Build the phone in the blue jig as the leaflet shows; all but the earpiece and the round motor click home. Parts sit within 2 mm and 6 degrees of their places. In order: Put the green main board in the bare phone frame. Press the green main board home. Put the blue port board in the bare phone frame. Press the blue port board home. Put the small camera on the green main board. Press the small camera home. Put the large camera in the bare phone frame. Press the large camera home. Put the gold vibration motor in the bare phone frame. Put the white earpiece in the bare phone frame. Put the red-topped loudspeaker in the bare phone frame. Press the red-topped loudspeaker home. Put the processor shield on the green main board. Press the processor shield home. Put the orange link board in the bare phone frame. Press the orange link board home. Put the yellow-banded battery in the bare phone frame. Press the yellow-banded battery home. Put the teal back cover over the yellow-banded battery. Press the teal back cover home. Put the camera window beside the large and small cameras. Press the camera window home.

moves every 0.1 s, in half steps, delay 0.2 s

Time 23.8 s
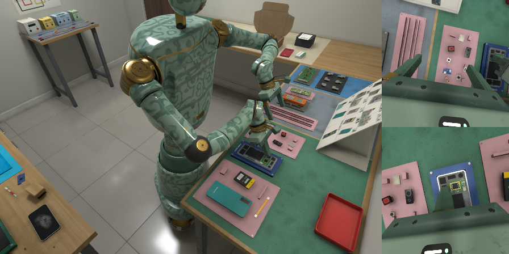C542 R574682404536589472439499420000e501634371 L592663450539587468436500423110e594616536

R494500472
R490502450
R492502462
R498500488
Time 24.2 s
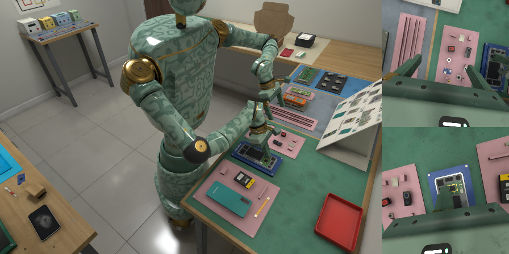C542 R574682400536589471439499421000e500633369 L592663451539587468436500423110e594616536

R500504500
R500508500
R498516501
R498520501
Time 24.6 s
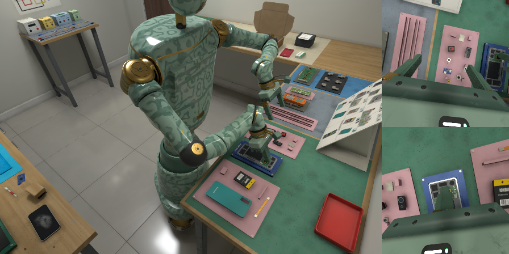C542 R573683397536589471439499420000e497633366 L592663451539587468436500423110e594616536

R498526501
R498530501
hold
hold
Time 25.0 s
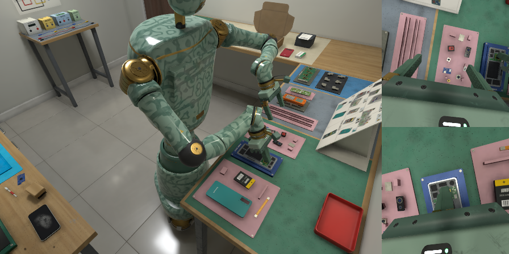C542 R573684397538588471439499420000e497634367 L591663451539586468436500423110e594616536

R498512501 L495520498501500502460
R495492498503500503540 L483540496501500504460
R484470485503498501540 L476558494502498506460
R468452467500498500538 L473566495502498506473
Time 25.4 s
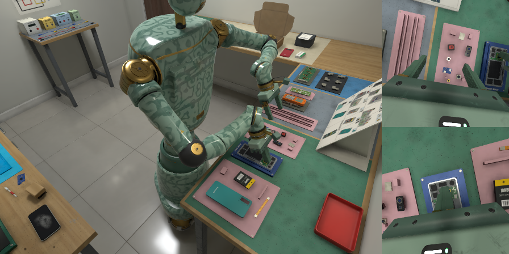C542 R573684397537588471439499420000e497634367 L591666450538587468436500423074e594617536

R450456448 L473560497501500504500
R436466434499500498500 L480546499500500504500
R429476426499498498500 L489526500
R427482425497498499500 L496508500
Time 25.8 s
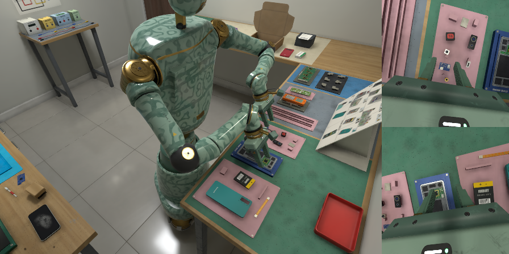C542 R565676389537588472440499420050e491630359 L585679449535589470437498423043e592624533

R427486425497498499500
R428490425
R436494432499498498500
R444494444
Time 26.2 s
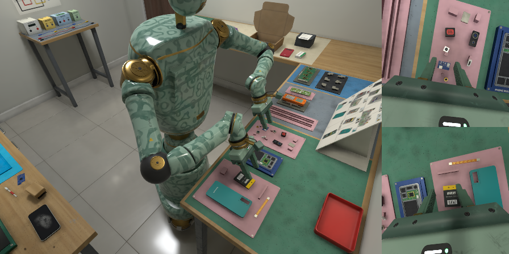C542 R550672372539587471442499419050e472625347 L585681449534589469437497422043e591626533

R458496458497498499500
R472498470
R485500484
R493500494
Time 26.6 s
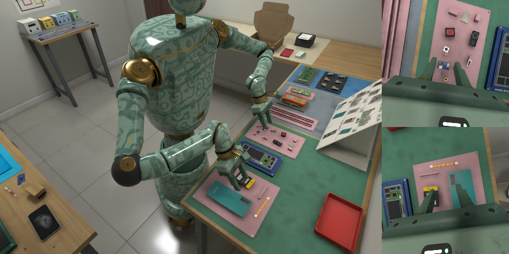C542 R539671361540587471443499418050e454621342 L585681449534589469437497422043e591626533

hold
hold
L498510501
L498520501502502499500
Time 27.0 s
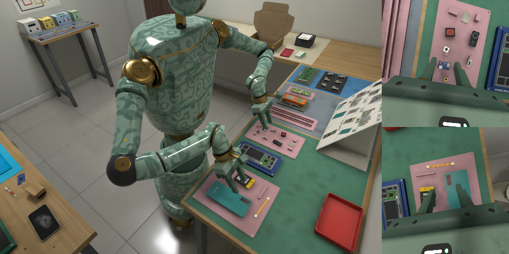C542 R537671360540587471443499418050e451620342 L585681449534589469437497422043e591626533

L498522501
L500518500
L498512501
L498506501
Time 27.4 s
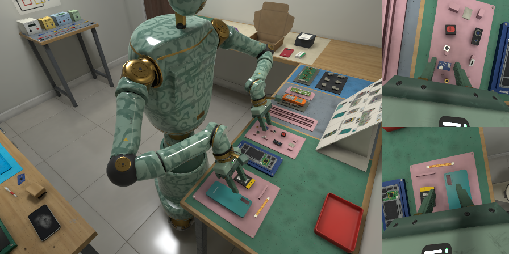C542 R537671360540587471443499418050e451620342 L585685449534589470436498423043e591627533

hold
hold
L500500500500500500486
hold
hold
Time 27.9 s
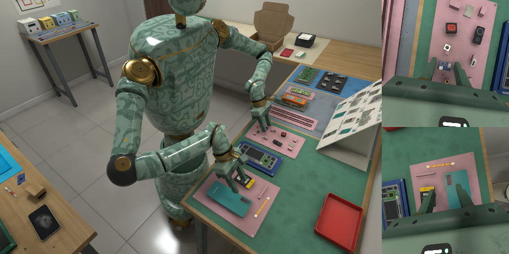C542 R537671360540587471443499418050e451620342 L584686449534589470436498423043e590628533

hold
L500498500
L497484499
L493468492
L478460476
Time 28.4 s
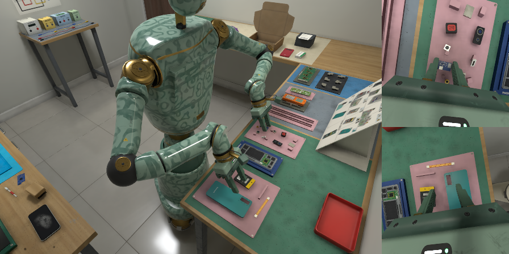C542 R537671360540587471443499418050e451620342 L585686449534589470436498423032e590628533

L463462459500498500500
L447468441
L437478430500498500500
L433488425
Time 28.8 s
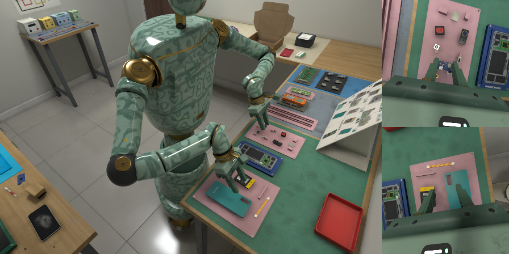C542 R537671360540587471443499418050e451620342 L579678443534589470437498422032e592628526

L431496426500498500500
L431502426
L434506427
L441508435498498501500
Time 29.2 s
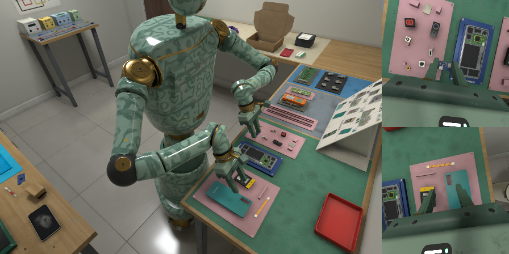C542 R537671360540587471443499418050e451620342 L564676427534589471438498421032e590634503

L450510446
L462512461
L473510474
L486506486500498500500
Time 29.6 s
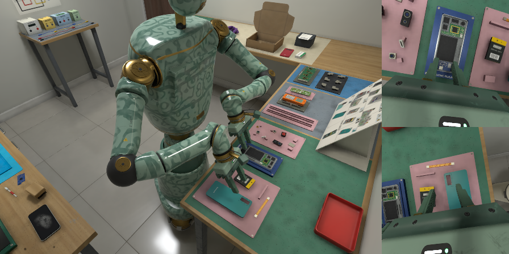C542 R537671360540587471443499418050e451620342 L552678414534590472439498421032e582637484

hold
hold
hold
hold
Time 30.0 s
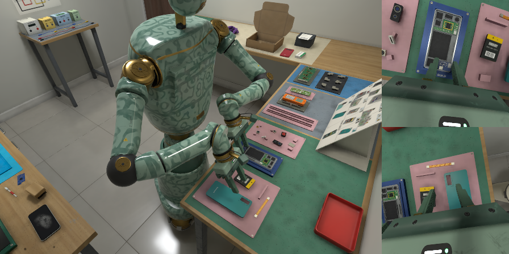C542 R537671360540587471443499418050e451620342 L550680411535590472440498420032e579638479

L500508500
L501516502
L499516503
L501510502
L500508500
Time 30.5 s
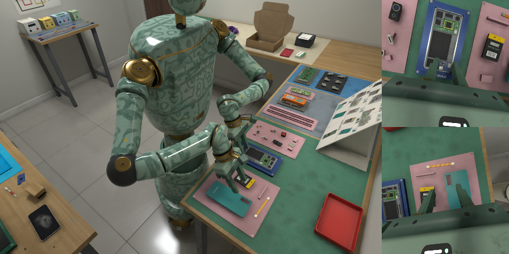C542 R537671360540587471443499418050e451620342 L550681411535590472440498420032e579639480

L500504500498500501510
L500502500498500501506
hold
hold
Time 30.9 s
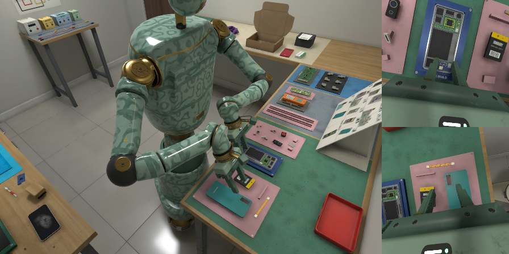C542 R537671360540587471443499418050e451620342 L550683411534589471440498420043e578640481

L500500500
L500494500
L501488502
L503490501
L506494500
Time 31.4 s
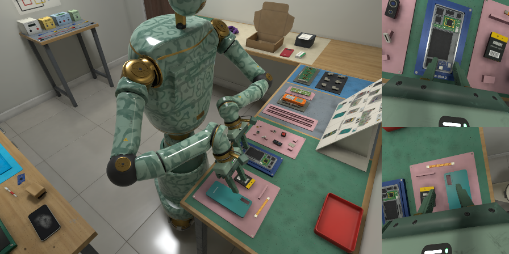C542 R537671360540587471443499418050e451620342 L550683411534589471440497420038e579640481

L506498500
hold
hold
L499498503500502500462
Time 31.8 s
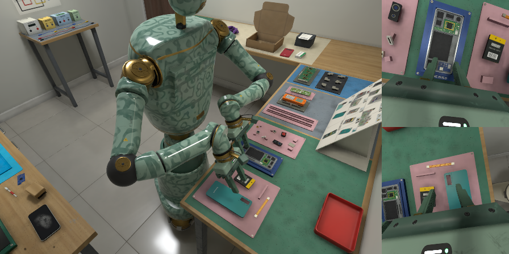C542 R537671360540587471443499418050e451620342 L551682411534589471440497420038e579639481

hold
hold
L500500500
hold
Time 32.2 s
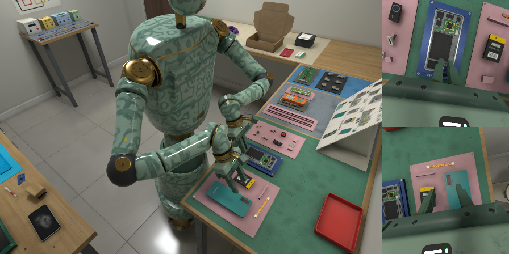C542 R537671360540587471443499418050e451620342 L551681411534589471439497421000e580639481

L498506501
L498514501
L500520500
L500520500
L501524502
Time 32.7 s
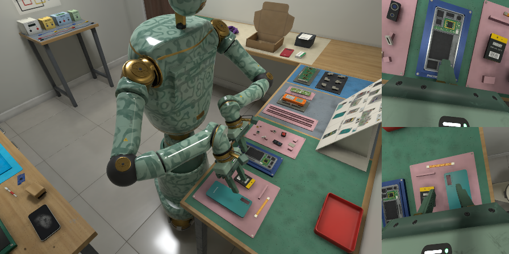C542 R537671360540587471443499418050e451620342 L551683411534589471439497421000e579639482

L501528502
L500528500503498501500
hold
hold
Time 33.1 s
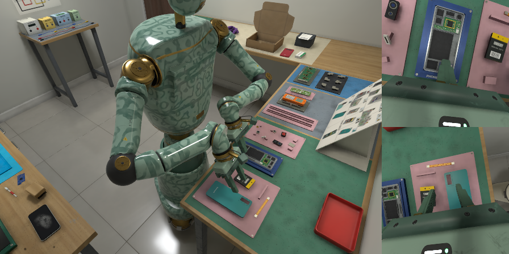C542 R537671360540587471443499418050e451620342 L551684411535589470439497421000e579640482

L500510500503500503500
L503490503503500503523
R502498499 L520470514501504502500
R501496502499500498500 L539454530498508501500
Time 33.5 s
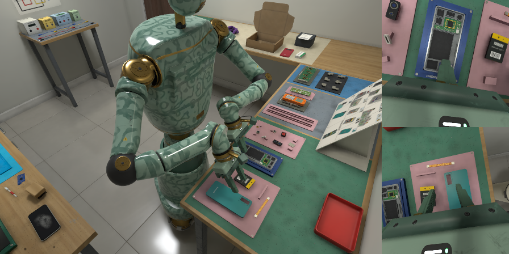C542 R537671360540587471443499418050e451620342 L551684411535589471439498420000e579640481

L560464550500510500500e544478571
L579478560500512500500
L584492564499514498500
L584500564499514498500
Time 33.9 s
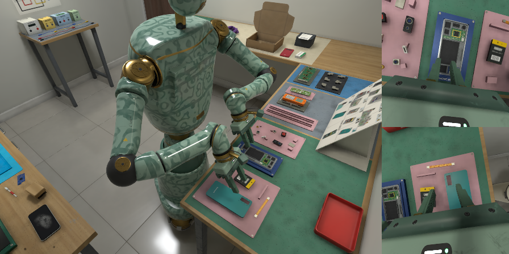C542 R538671360541586471443499418050e451620342 L559677417533589469436498424023e586636490

L584506564499512498500
R498500501 L584510564499512498500
L573514556499514498500
L561516547500514500500
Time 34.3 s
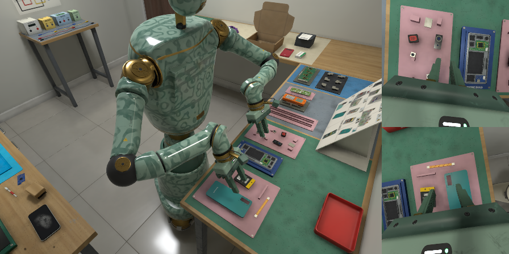C542 R538671360541586471443499418050e451620342 L577676431531588465428498431023e593630514

L546516536500514500500
L533514526499512498500
L518508514499508498500
L504502505
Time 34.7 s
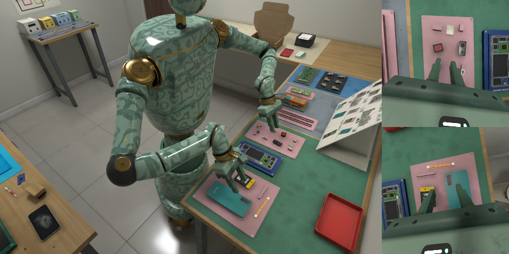C542 R538671360541587471443499418050e451620342 L591679441528588461421498438023e593624532

hold
hold
L498510501500498500500
L498520501501498502500
